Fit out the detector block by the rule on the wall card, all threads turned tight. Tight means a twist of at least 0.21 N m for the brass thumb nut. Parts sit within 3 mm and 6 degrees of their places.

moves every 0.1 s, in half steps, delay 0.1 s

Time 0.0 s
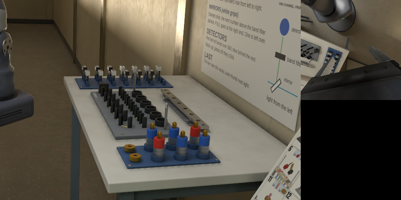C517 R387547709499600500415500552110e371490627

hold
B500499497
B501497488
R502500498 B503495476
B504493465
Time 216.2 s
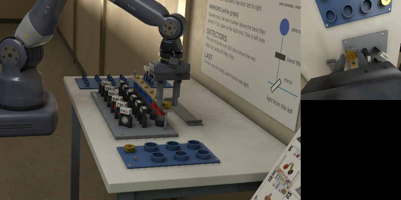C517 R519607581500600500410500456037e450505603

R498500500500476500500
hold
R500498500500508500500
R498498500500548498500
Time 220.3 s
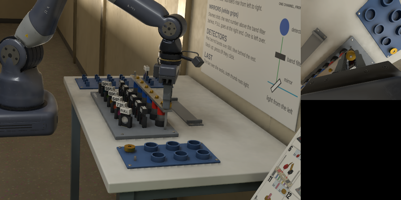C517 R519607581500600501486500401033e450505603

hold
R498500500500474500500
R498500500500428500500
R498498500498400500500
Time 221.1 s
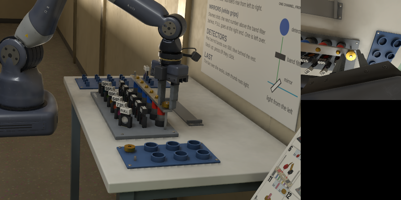C517 R518607581500600500574500433037e450504603

R498498500500388502500
R500498498500388502500
R500500500500388500500
R498500500500388500500
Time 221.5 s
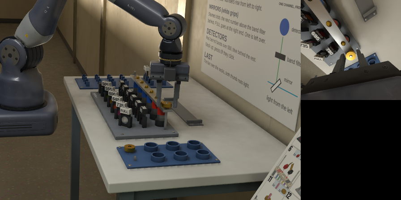C517 R519607581500600500599500511037e450505603

R498498500500388500500
R498498500500388500500
R498498500500388500500
R500500500500390502500
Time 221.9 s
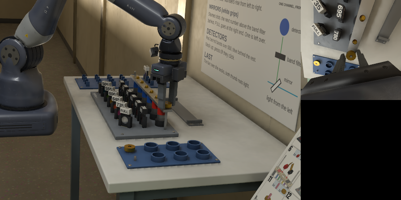C517 R518607581500600500558500581037e450504603

R500500500498386502500
R498500500498388500500
R498498500500386500500
R498498500500386500500
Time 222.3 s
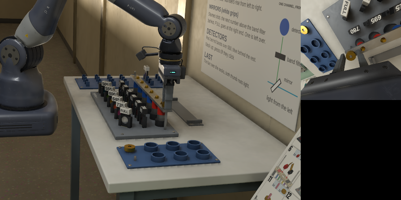C517 R518607581500600500477500597037e450504603

R500498500500386500500
R498498500500388500500
R498500500500390500500
R498500500498388500500
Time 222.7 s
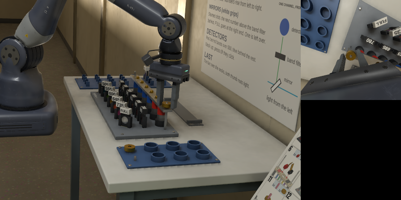C517 R518607581500600500412500547037e450504603

R500498500498388500500
R500498500500388502500
R498500500500386502500
R498500500500410500463
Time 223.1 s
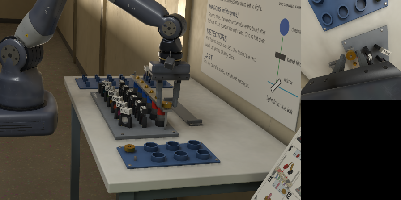C517 R519607581500600500406500466037e450505603

R498498500500458500500
hold
hold
hold
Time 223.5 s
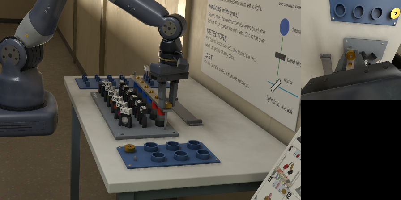C517 R518607581500600500420500440027e450505603

hold
R498500500500526500500
R498500500500570498500
R498500500500600498500
R498500500500610498500
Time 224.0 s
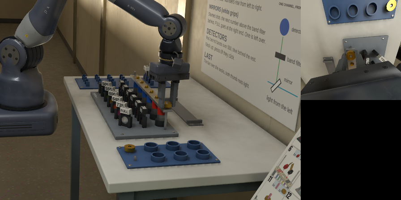C517 R518607581500600500408500461027e450504603

R498500500500614498500
R498500500500614498500
R498500500500612498500
R498500500500610498500
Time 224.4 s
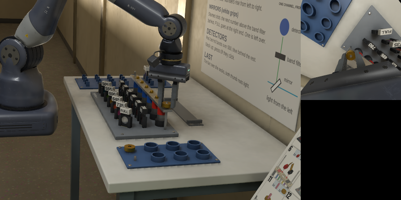C517 R519607581500600500410500543027e450505603

R498500500500612498500
R498500500500614498500
R498500500500612498500
R498500500500614498500
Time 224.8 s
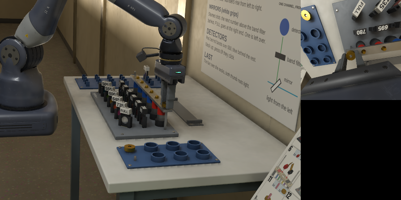C517 R519607581500600500471500596027e450505603

R498500500500614498500
R498500500500610498500
R498500500500610498500
R498500500500612498500
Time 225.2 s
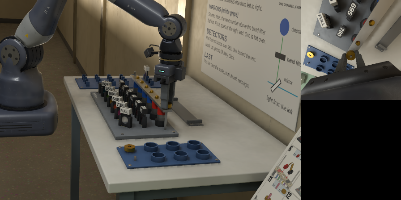C517 R519607581500600500553500585027e450505603

R498500500500612498500
R498500500500612498500
R498500500500614498500
R498500500500612498500
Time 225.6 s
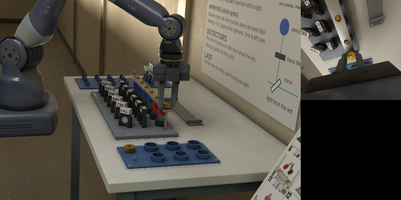C517 R519607581500600500599501517027e450505603

R498500500500610498500
R498500500500612498500
R498500500500612498500
R498500500500612498500
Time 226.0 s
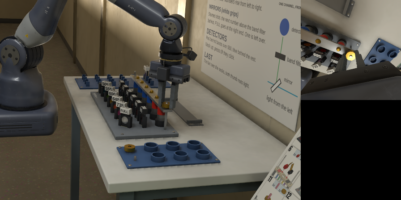C517 R518607581499600500578501437027e451505603

R498500500500614498500
R498500500500614498500
R498500500498588498500
R498500500498542498500
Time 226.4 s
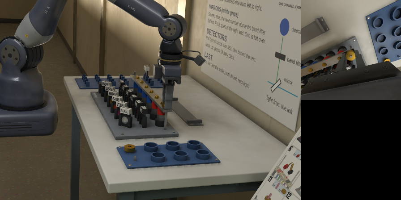C517 R518607581499600501505501400027e450505603

hold
R498500500500502500500
R498500500500500500500
hold
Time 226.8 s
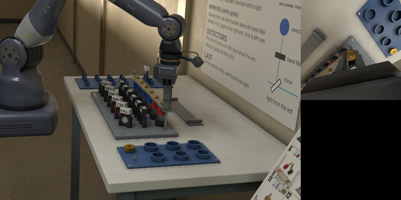C517 R518607581500600500486500401027e450505603

R498500500500498500510
hold
hold
hold
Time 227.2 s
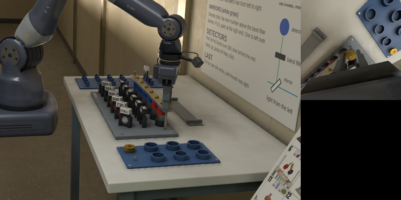C517 R518607581500600500487500401037e450505603

R500498500500478500500
R500498500500436500500
R500498500500406500500
R498498500500396500500
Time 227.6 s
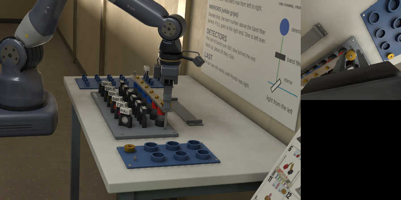C517 R518607581500600500509500400037e450505603

R498500500500396500500
R498500500500396500500
R500500500500396500500
R500498500500396500500
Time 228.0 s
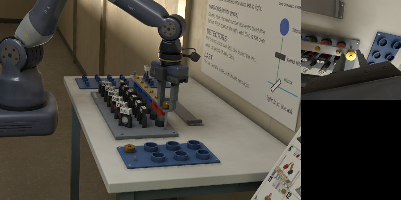C517 R518607581500600500576500435037e450505603

R498498500500398500500
R498498500500396500500
R498500500498394500500
R500500500498396500500
